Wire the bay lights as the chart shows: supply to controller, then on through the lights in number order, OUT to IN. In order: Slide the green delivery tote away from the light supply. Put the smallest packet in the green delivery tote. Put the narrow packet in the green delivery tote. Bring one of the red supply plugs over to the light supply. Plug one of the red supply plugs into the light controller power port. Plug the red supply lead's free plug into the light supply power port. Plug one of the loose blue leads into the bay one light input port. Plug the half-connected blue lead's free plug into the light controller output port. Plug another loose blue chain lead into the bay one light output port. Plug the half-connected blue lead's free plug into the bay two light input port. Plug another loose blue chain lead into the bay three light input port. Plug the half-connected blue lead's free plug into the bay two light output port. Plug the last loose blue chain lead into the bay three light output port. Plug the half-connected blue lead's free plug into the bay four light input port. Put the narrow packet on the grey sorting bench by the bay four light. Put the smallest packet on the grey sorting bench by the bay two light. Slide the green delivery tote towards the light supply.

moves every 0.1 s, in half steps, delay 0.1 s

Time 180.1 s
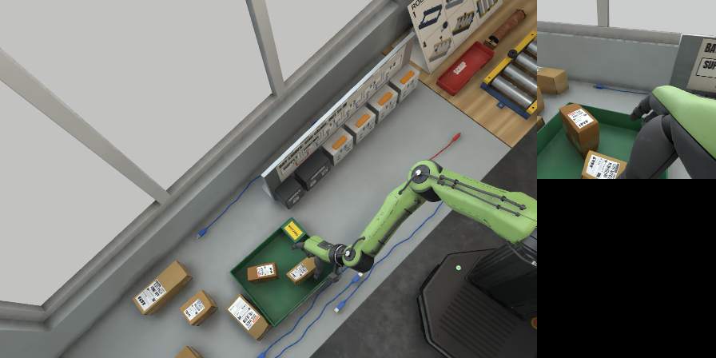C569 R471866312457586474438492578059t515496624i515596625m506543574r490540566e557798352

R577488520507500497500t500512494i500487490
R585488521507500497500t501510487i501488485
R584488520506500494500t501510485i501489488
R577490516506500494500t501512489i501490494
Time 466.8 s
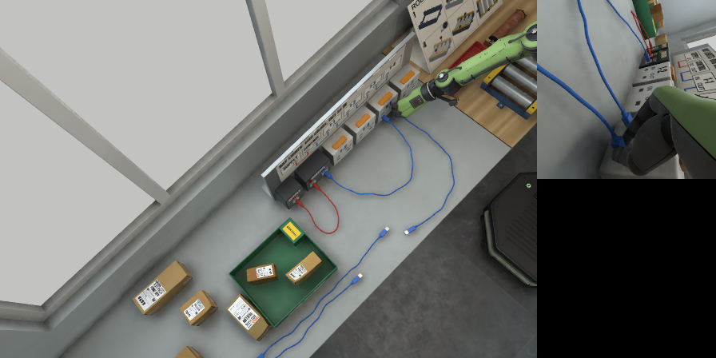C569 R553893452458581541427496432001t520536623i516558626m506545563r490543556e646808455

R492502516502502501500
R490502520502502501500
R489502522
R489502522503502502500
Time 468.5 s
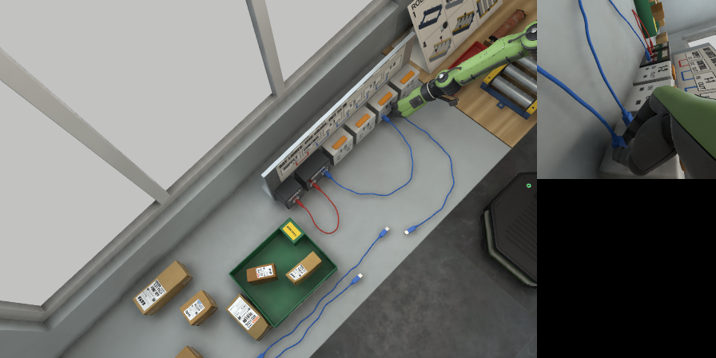C569 R554893452458581541426497432001t519536623i516559626m506545563r490543556e646807455

R502500504
R503500507
R502500508
R502500508
R500500512
R499502513
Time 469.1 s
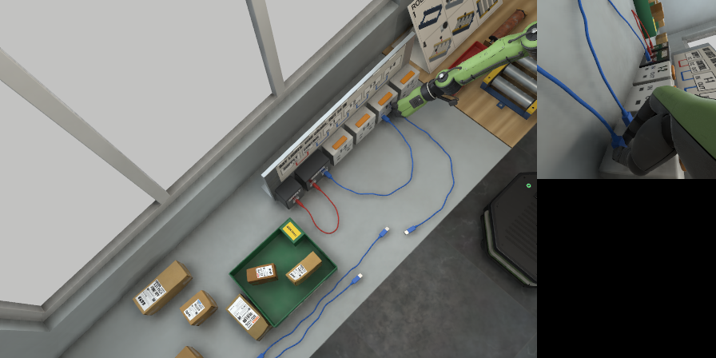C569 R553893453458581541427496432001t519536623i516559626m506545563r490543556e646807455

R496502514502502501500
R495502516
R494502518502502501500
R492502521
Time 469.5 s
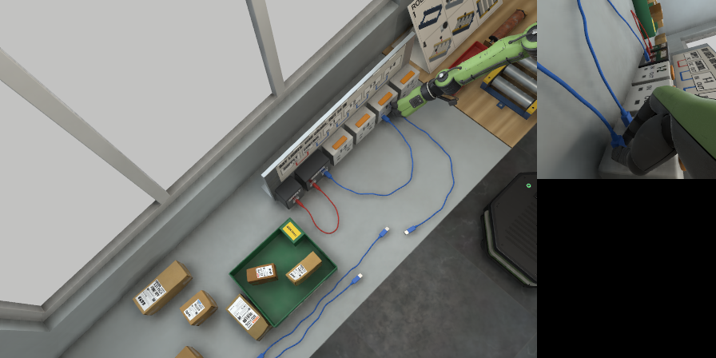C569 R553893453457581540427495432001t521536623i516559626m506545563r490543556e646808455

R491502523502502501500
R489504522
R491504523503504502500
hold
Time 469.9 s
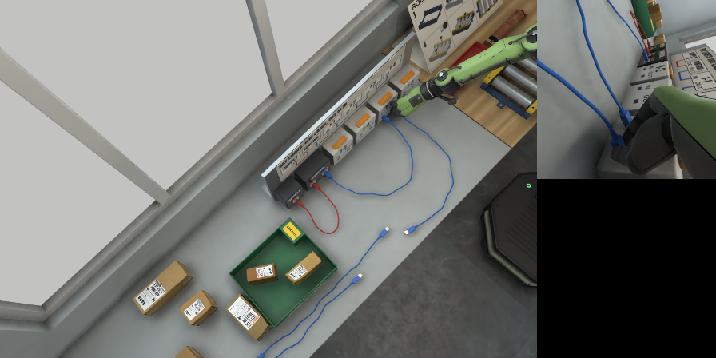C569 R552893453457581540427495432001t522536623i516559626m506545563r490543556e646809454

hold
R493504519
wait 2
R496502514503502499500
R499502509
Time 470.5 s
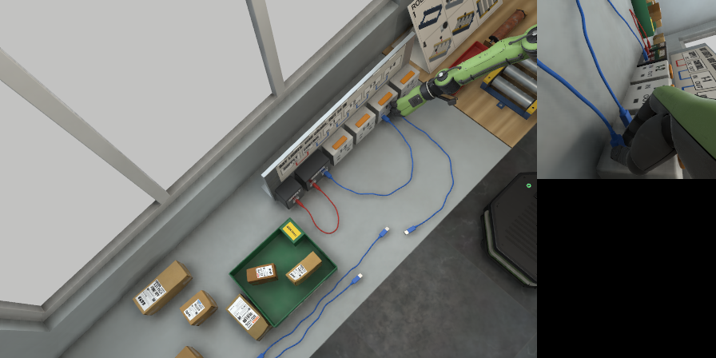C569 R553893453457580541427495432001t522536623i516559626m506545563r490543556e646809454

R502502504501502498500
R506502501501502498500
R507502500501502498500
R508500498
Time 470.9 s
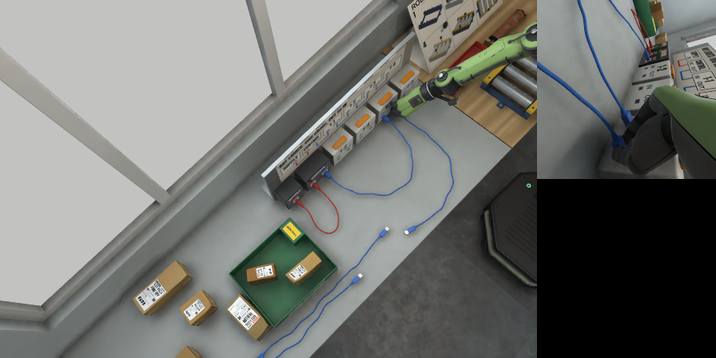C569 R553893453458581541426496432001t519536623i516559626m506545563r490543556e646808455

hold
R505500499
R505500499500500500500
hold
Rt502526488i506470485
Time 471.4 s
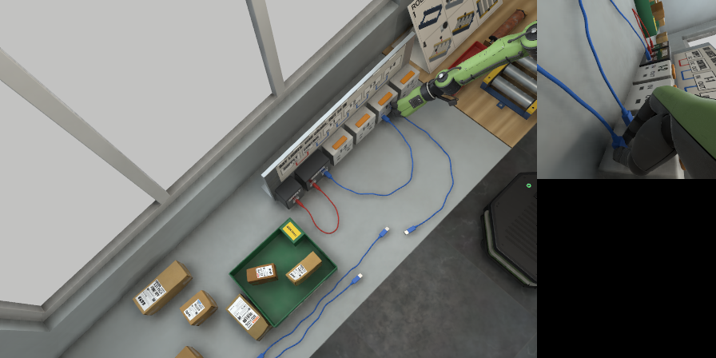C569 R553893453458581542427497432001t518536623i516559626m506545563r490543556e646807455

Rt501509497i502489497
Rt500499500i500501500
Rt500498500i500502500
Rt500497500i500502500
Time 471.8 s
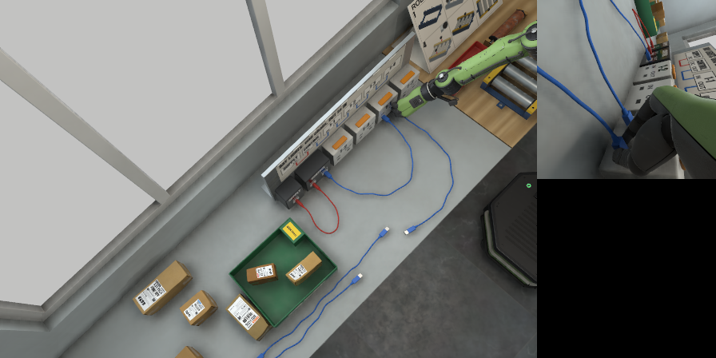C569 R554893453458581542426497432005t518534624i515562626m506545563r490543556e646807455

R502500501t500497500i499502500
Ri499502499
hold
hold
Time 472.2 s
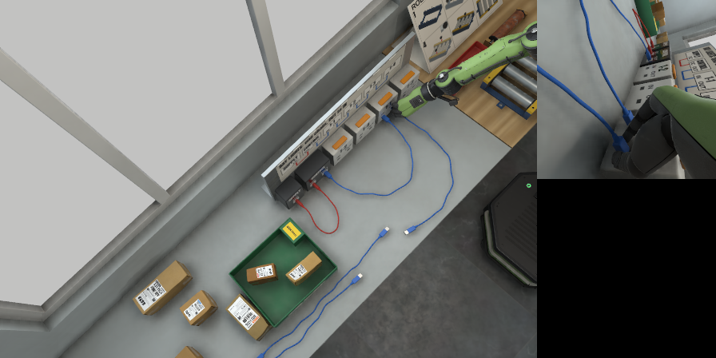C569 R554893453458581542426497432008t518531623i515564626m506545563r490543556e647807455

Rt499500500m500499503r500499503
R501496498t498499500m500500504r500499505
R503476499500500496500t498499501i500499500m500497505r500499505
R503456499502500492500t498499501m500499507r500499505
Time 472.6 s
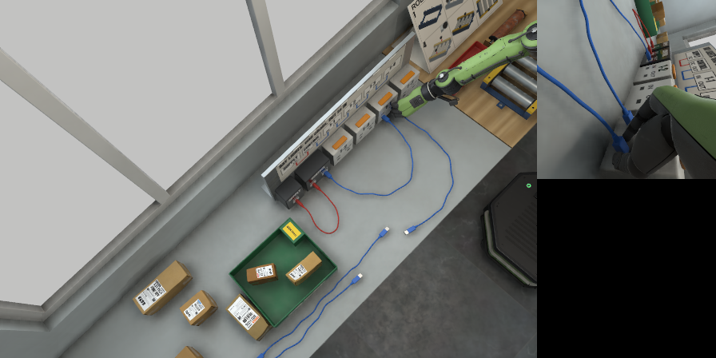C569 R554892453459581542426498432009t516531624i515565626m506543567r490541561e646805456

R506440494509504489500r500499505
R510438487514510488500
R515444474520514491500m500500502
R522454467523516497500m500500502
